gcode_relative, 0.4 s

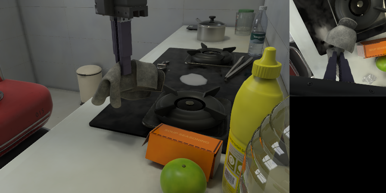R 494 75 160, 1 -1 -100, 87 -49 1, 7. Camera 727 -397 342, -32 84 -44, 94 35 -2

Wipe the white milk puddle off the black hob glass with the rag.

G91 G1 X27.7 Y93.4 Z2.8 A0.0 B0.0 C0.0 S5.2
